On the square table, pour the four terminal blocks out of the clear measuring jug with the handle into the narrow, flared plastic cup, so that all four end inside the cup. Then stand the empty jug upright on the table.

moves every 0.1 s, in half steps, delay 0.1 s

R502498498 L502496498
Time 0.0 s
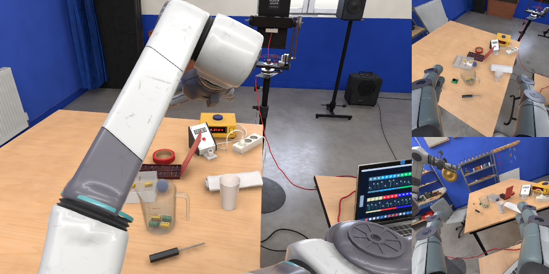C527 R635586401404511525527527592126t500425646i512574647m488574647e734638327 L496557401479559578597501525126t500575645i512426647m488426647e470572285

L498498500498498500500
L493502507498494498500
L486514521495490497500
L476530533491484494500
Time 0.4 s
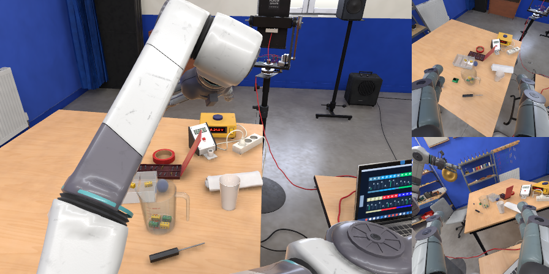C527 R635586401404512525527527592126t500425646i512574647m488574647e734638327 L495558402478560577596501528126t500575645i512426647m488426647e470571286

L466552545486480493500
L460572555486478493500
L458588557489478494500
L460596555489480494500
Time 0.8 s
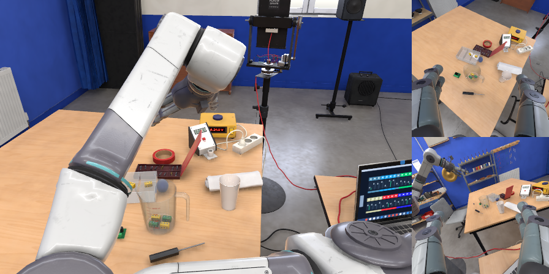C527 R635586401404512525528527592126t500425646i512574647m488574647e734638327 L488571412471568567591499540126t500575645i512426647m488426647e468568293

L461602551489480494500e491502549
L465604548489482494500e490510553
L464608546489482494500
L466608543491482494500
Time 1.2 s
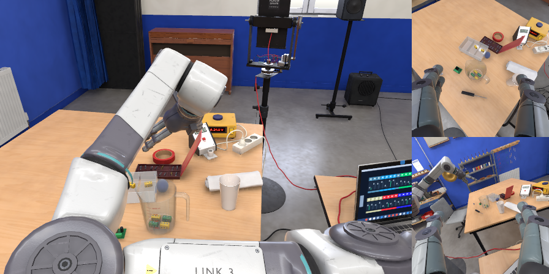C527 R635586401404512525527527592126t500425646i512574647m488574647e734638327 L479592423466575557585498553126t500575645i512426647m488426647e466567302

L471606538491482494500
L476600533491484496500
L483590526491486496500
L487576519491486496500
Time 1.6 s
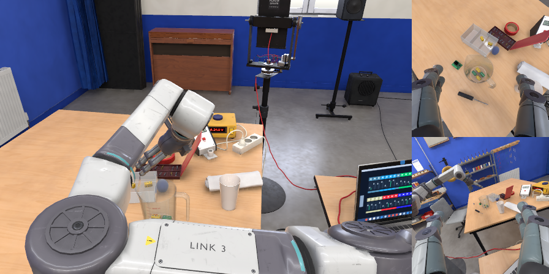C527 R635586401404512525528527592126t500425646i512574647m488574647e734638326 L473615431463580547578499562126t500575645i512426647m488426647e465569312

L490556512493490497500
L493538505496492499500
L498518500
hold
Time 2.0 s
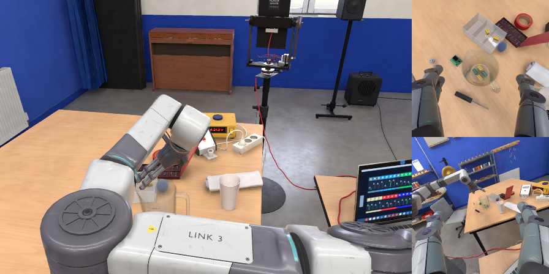C527 R635586401404512525527527592126t500425646i512574647m488574647e734638326 L470626433462583541573500568126t500575645i512426647m488426647e465572319

hold
L502496498
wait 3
L503492495
hold
hold
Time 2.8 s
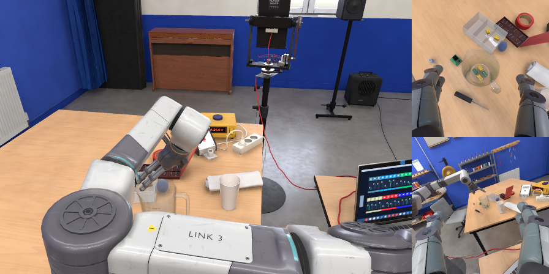C527 R635586401404512525527527592126t500425646i512574647m488574647e734638326 L470627433462583541573500568126t500575645i512426647m488426647e465572319

hold
L500506500
L498518502
L497538505
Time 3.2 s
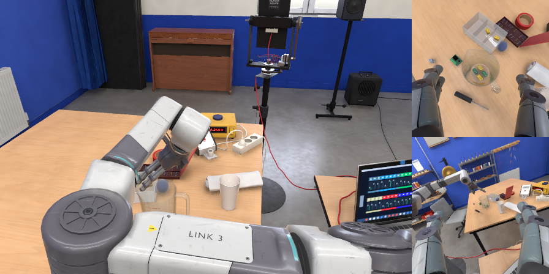C527 R635586401404512525527527592126t500425646i512574647m488574647e734638326 L470627433462583541573500568126t500575645i512426647m488426647e465572319

L494552509
L490562512
L488560513
L490554512
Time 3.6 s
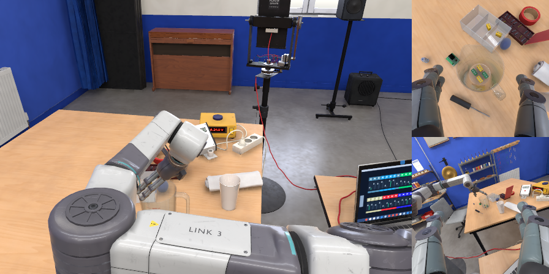C527 R635586401404512525527527592126t500425646i512574647m488574647e734638326 L468639435462583541573500568126t500575645i512426647m488426647e465574322

L490546512502500500500
L492536510
L492528510
L493524507
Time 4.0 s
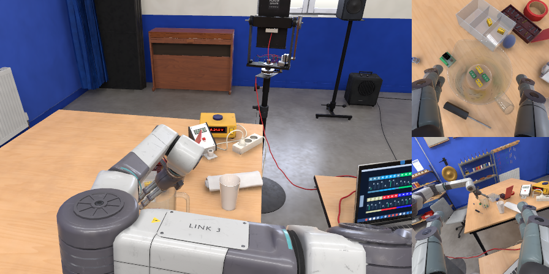C527 R635586401404512525527527592126t500425646i512574647m488574647e734638326 L466648438462583541573500568126t500575645i512426647m488426647e465577325

L493520505
L496514503
L498506502
L500500500
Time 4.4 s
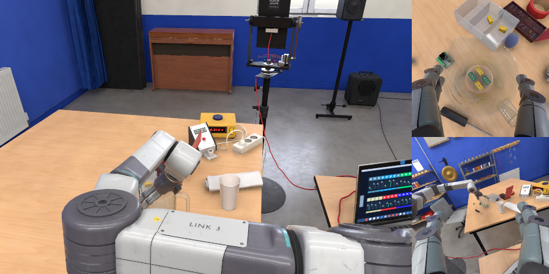C527 R635586401404512525527527592126t500425646i512574647m488574647e734638326 L465653440462583541573500568126t500575645i512426647m488426647e466578327

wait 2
Lt500497500i500503500m500503500
Lt500495500i500505500m500505500
Lt500495500i500505500m500505500
Lt500496500i500504500m500504500
Lt500496500i500505500m500505500
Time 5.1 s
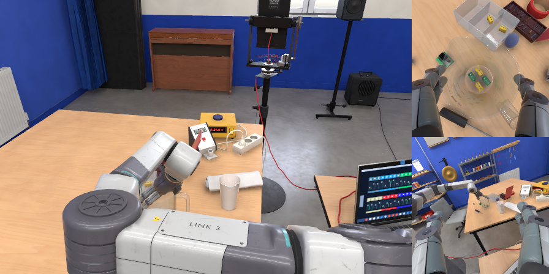C527 R635586401404512525527527592126t500425646i512574647m488574647e734638326 L465653440462583541573500568120t500569646i512432647m488432647e466579328

Li500505500
Lt500497500i500499500m500504500
Lt500497500i500498500m500504500
Lt500497500m500504500
Lt500497501i500505501m500503501
Lt500483503i500516503m500514502
L502496498t500470502i500525503m500524502
Lt500465501i500527503m500528502
Lt500465500i500528502m500529501
hold
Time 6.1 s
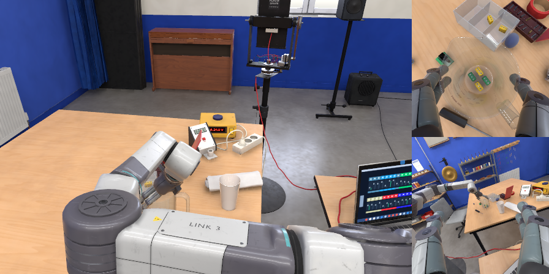C527 R635586401404512525527527592126t500425646i512574647m488574647e734638326 L465653440462583541573500568109t500563646i512435647m488438647e466579328

hold
Lm500530501
L502494498
L502484498
L505470497
L511446494500500498500
L518428490499500494500
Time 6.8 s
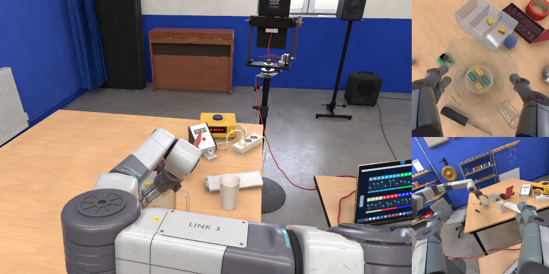C527 R635586401404512525527527592126t500425646i512574647m488574647e734638326 L465650440462583541573500568109t500563646i512435647m488438647e466578327

L524418489496500480500
L530418488495500462500e497498484
L539426490492500449500e498504490
L549436492493500444500
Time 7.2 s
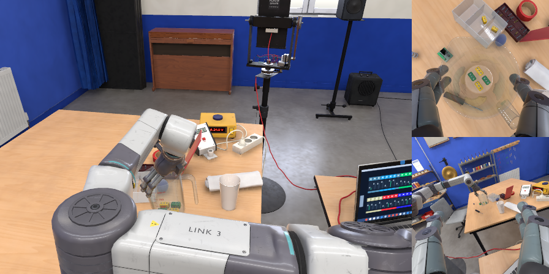C527 R635586401404512525527527592126t500425646i512574647m488574647e734638326 L471635438477589539572488568109t500563646i512435647m488438647e465576323

L567446497491500445500
L582452502491500445500
L602460510491500447500
L613466514494500448500
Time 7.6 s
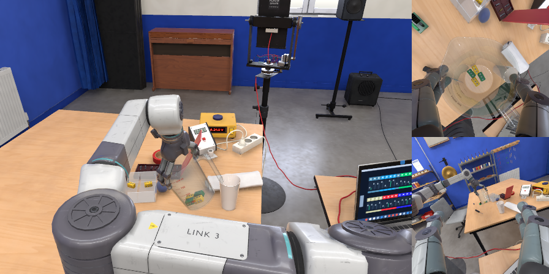C527 R635586401404512525527527592126t500425646i512574647m488574647e734638326 L485625438513593534563466570109t500562646i512435647m488438647e465577325

L622476521495500452500
L623484527493500456500
L625492534494500460500
L622500539495500464500
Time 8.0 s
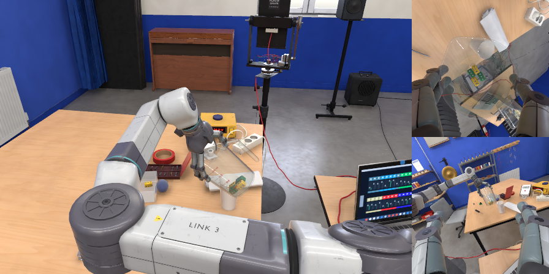C527 R635586401404512525527527592126t500425646i512574647m488574647e734638326 L511621444542585530549450572109t500562646i512435647m488438647e467581333

L619510544495498466500
L610518550496498468500
L581530551497500474500
L550534547498500480500
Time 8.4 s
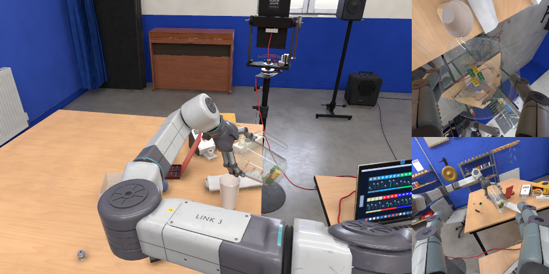C527 R635586401404512525527527592126t500425646i512574647m488574647e734638326 L534625454560575528537443574109t500562646i512435647m488438647e471588346

L523532536499500486500
L506520521500498492500
L499508506501498496500
hold
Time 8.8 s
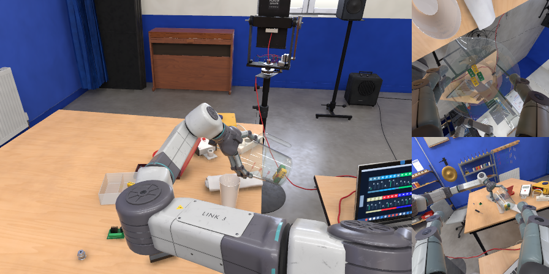C527 R635586401404512525527527592126t500425646i512574647m488574647e734638326 L538631461567570527531441574109t500562646i512435647m488438647e476594353

hold
hold
L498498498501500496500
L492500500500500490500
